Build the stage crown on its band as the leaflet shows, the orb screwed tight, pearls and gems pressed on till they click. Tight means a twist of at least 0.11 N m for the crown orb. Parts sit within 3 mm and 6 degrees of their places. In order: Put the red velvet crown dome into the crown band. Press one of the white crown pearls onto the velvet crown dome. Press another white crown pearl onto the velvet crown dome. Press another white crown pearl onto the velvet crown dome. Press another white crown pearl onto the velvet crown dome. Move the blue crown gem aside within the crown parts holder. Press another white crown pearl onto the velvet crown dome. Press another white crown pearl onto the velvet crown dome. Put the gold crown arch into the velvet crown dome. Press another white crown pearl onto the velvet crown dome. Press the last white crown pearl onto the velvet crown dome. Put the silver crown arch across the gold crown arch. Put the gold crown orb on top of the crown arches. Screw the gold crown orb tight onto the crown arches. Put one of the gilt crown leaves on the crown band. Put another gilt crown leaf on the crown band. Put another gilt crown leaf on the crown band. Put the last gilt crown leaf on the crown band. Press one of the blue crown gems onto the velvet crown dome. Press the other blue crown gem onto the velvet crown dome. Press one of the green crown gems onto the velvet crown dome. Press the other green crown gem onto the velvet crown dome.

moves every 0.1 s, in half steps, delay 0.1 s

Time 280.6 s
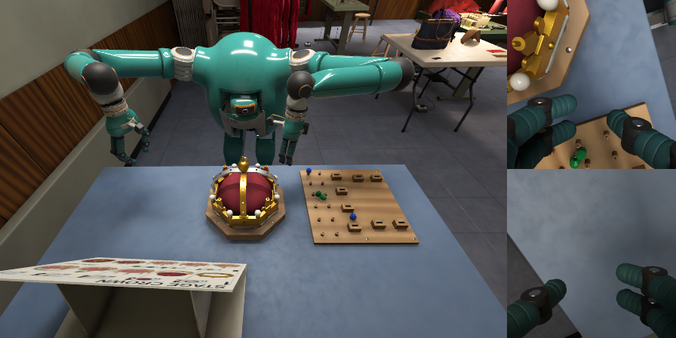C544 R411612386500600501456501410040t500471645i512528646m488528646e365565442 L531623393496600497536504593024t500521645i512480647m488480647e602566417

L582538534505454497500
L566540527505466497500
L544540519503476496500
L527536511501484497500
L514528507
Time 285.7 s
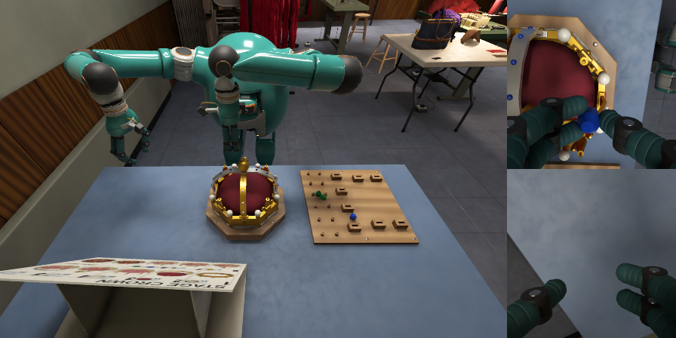C544 R411612386500600501456501410040t500471645i512528646m488528646e365565442 L483604386501600500500500600009t500514645i512489646m488487646e556558397

L475538494
L487540495501500502500
L495534498
L497526499
L500514500
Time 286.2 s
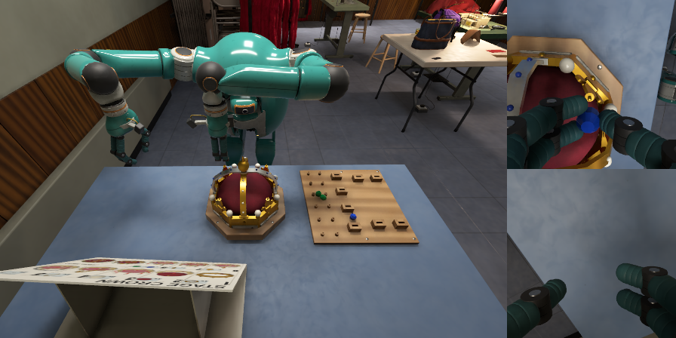C544 R411612386500600501456501410040t500471645i512528646m488528646e365565442 L477613385500600500501500600009t500514645i512489646m488487646e550563395

hold
hold
hold
L500504500
L500508500
L498510501
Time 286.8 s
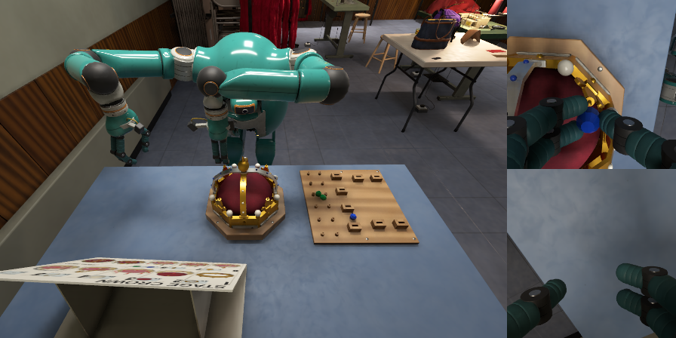C544 R411612386500600501456501410040t500471645i512528646m488528646e365565442 L477615385500600500501500600009t500514645i512489646m488487646e551564395

L498512501
L498512501e500500500
L500512500e500500500
L500508500
L500510500
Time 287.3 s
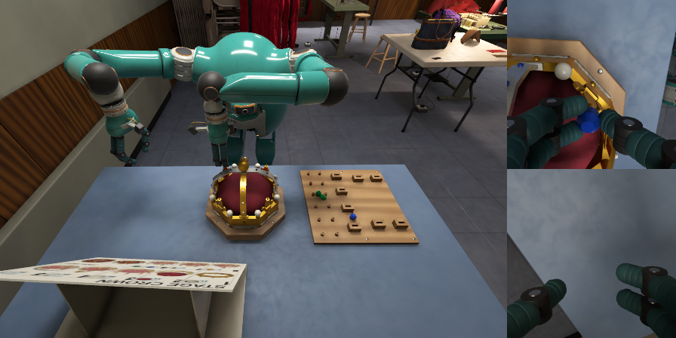C544 R411612386500600501456501410040t500471645i512528646m488528646e365565442 L476618385500600500501500600009t500514645i512489646m488487646e551565395

L500510500t500491497m500509497
L500508500
L500506500
L500508500
L500508500
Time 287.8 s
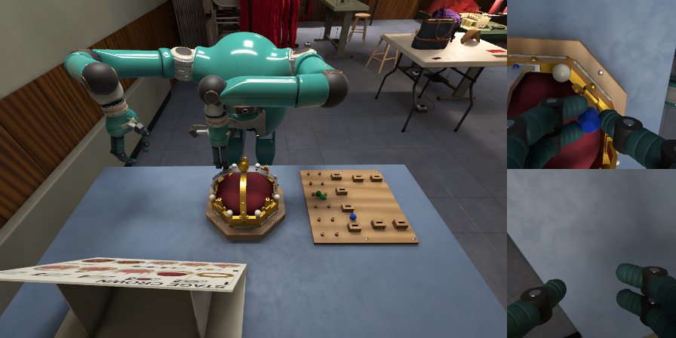C544 R411612386500600501456501410040t500471645i512528646m488528646e365565442 L476620385500600500501500600009t500514645i512489646m488487646e551566394

L500508500
L500500500
hold
hold
hold
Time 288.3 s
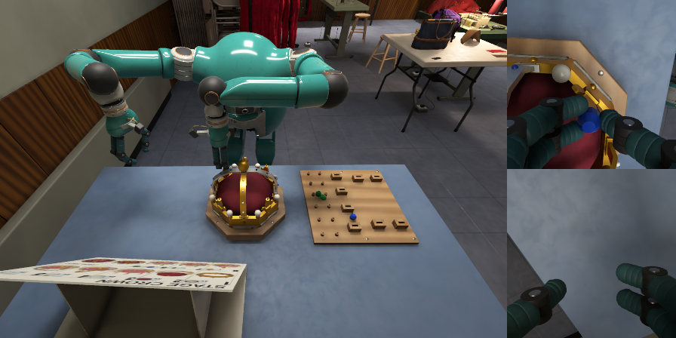C544 R411612386500600501456501410040t500471645i512528646m488528646e365565442 L476620385500600500501500600009t500514645i512489646m488487646e551566394

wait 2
Li500506498
Lt500496498i500503499m500504498
Lt500501500i500499500m500499500
Lt500502500i500498500m500498500
Lt500503500i500497500m500497500
Lt500504500i500496500m500496500
hold
Lt500501500
Li500497500
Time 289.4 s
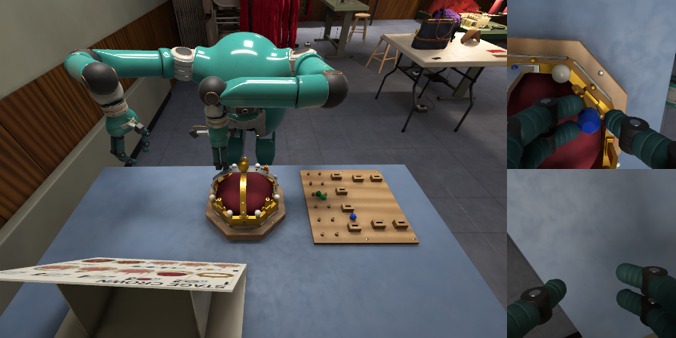C544 R411612386500600501456501410040t500471645i512528646m488528646e365565442 L476620385500600500501500600018t500519645i512485646m488483646e551566394

L500490500t500502500i500496500m500498500
L500472500
L500450500
L503430501
L508420498500498500500
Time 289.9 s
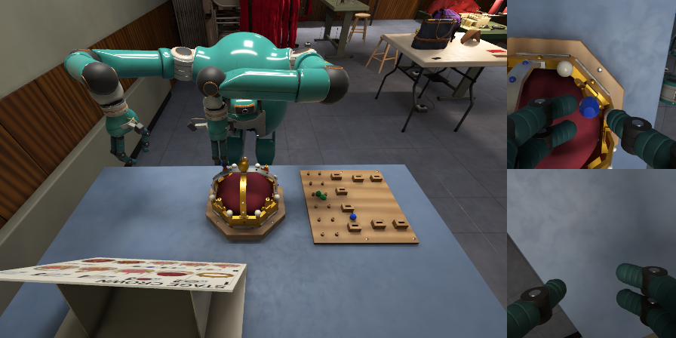C544 R411612386500600501456501410040t500471645i512528646m488528646e365565442 L476613385500600500500500600023t500521645i512481646m488481646e550563395

L515418495500492500500
L529432491500486500500
L544452486499480498500
L561480480499474498500
L573502477500468500500
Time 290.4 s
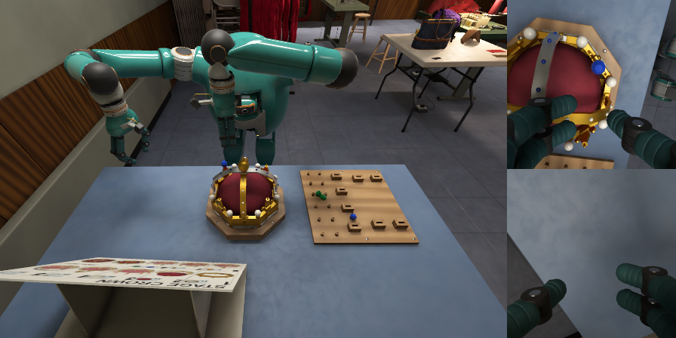C544 R411612386500600501456501410040t500471645i512528646m488528646e365565442 L484595382500600500488500599023t500521645i512481646m488480646e554554398

L587522473502460499500e577506515
L596538468502456499500
L602548468500454500500
L604550467499454498500
L604548467499454498500
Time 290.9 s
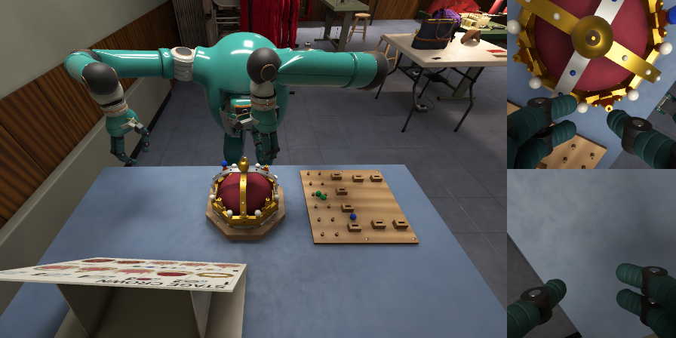C544 R411612386500600501456501410040t500471645i512528646m488528646e365565442 L509604374500600500451500587023t500521645i512480646m488480646e576558402

L602548468500454500500
L604550467500452500500
L604550467499452498500e559516536
L604550467499454498500e550508536
L602548468500454500500
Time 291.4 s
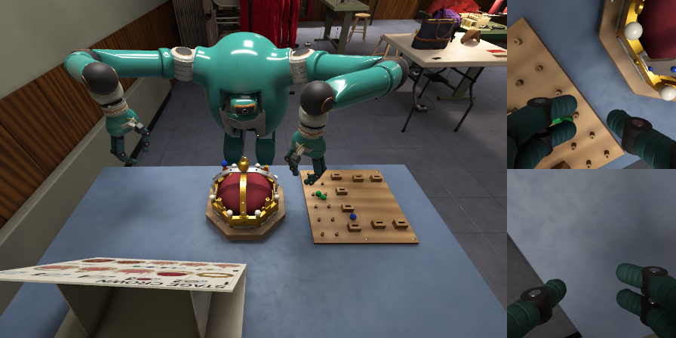C544 R411612386500600501456501410040t500471645i512528646m488528646e365565443 L538617364500600500418500557023t500521645i512480646m488480646e595564411

L604548467500454500500
L604548467499454498500
L596548468499456498500
L585546474499460498500
L569542479499468498500
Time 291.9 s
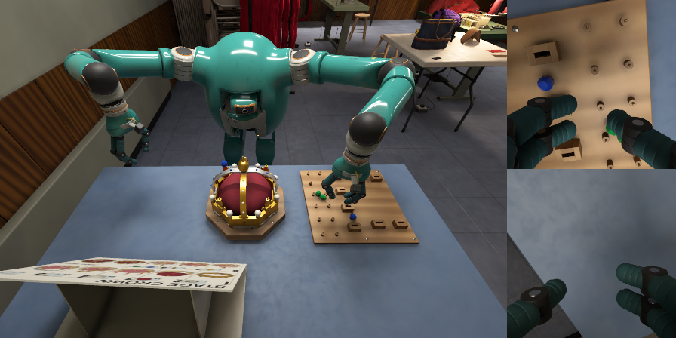C544 R411612386500600501456501410040t500471645i512528646m488528646e365565443 L565630356500600501402500518023t500521645i512480646m488480646e604568418

L552536484498476501500
L534530488498484501500
L519522493499492498500
L505514497
hold
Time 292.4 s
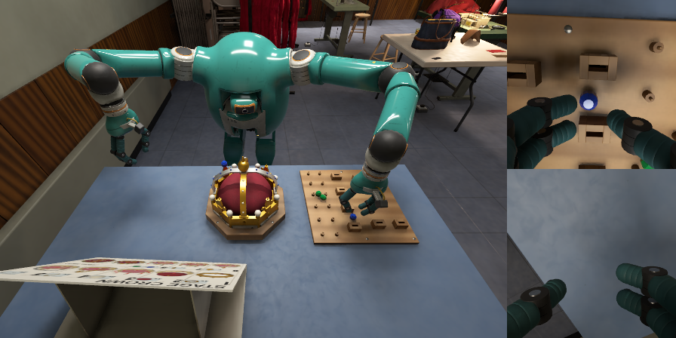C544 R411612386500600501456501410040t500471645i512528646m488528646e365565442 L576639352500600500400500501023t500521645i512480646m488480646e607571420

L500502500500500500500
hold
hold
L500506500
L500518500
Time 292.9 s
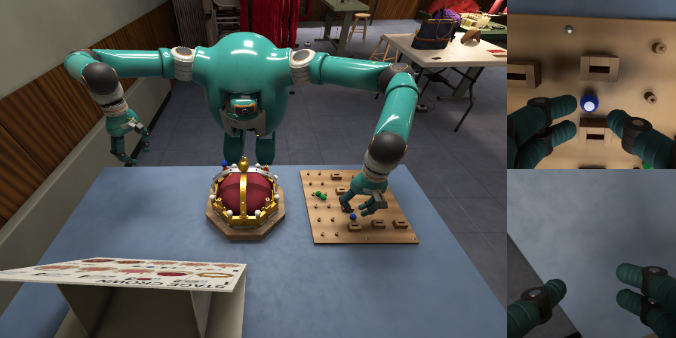C544 R411612386500600501456501410040t500471645i512528646m488528646e365565442 L576639352500600500400500501023t500521645i512480646m488480646e607572420

L500528500
L500532500
L501528502
L500522500
L500514500
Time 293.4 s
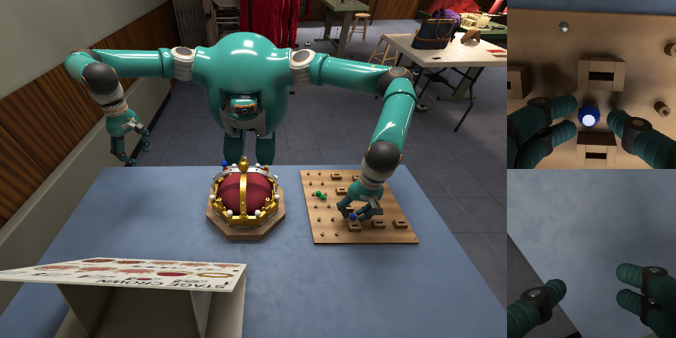C544 R411612386500600501456501410040t500471645i512528646m488528646e365565442 L576646352500600500400500501023t500521645i512480646m488480646e607574419

hold
hold
Lt500496500i500504500m500504500
hold
Lt500496500m500504500
Lt500496500i500504500m500504500
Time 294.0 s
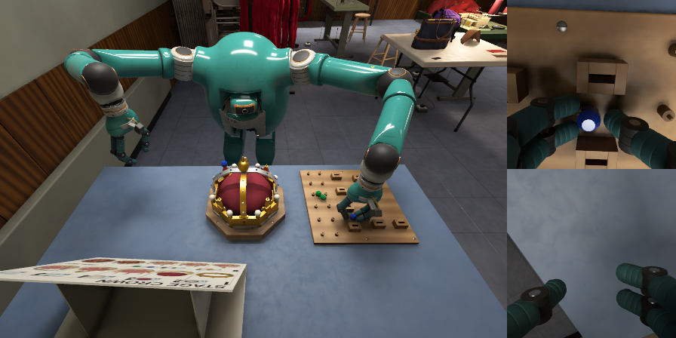C544 R411612386500600501456501410040t500471645i512528646m488528646e365565442 L576648352500600500400500501018t500518645i512483646m488483646e606575419

Lt500496500i500504500m500504500
Lt500496500i500504500m500504500
Lt500501500i500504500m500505500
Lt500498499i500501499m500501499
Lt500494497i500504498m500504498
Lt500488495i500506497m500505497
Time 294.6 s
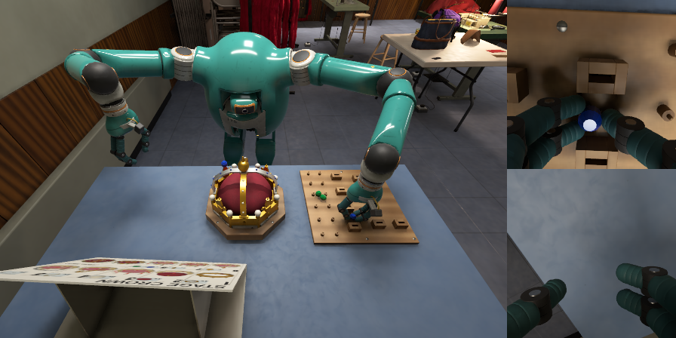C544 R411612386500600501456501410040t500471645i512528646m488528646e365565442 L576648352500600500400500501012t500516646i512487647m488488647e607575419

Lm500507498
Li500506498
Lt500492497m500508497
hold
hold
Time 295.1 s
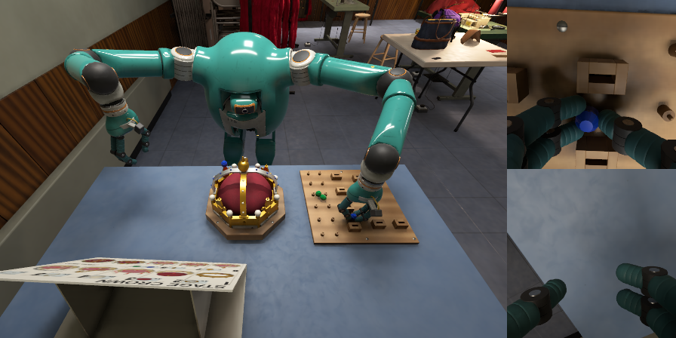C544 R411612386500600501456501410040t500471645i512528646m488528646e365565442 L576648352500600500400500501009t500513644i512488646m488487647e607575419

L498484501
L496470502
L482462508e499476503
L464460517
L440456528t500493498i500504499m500507498
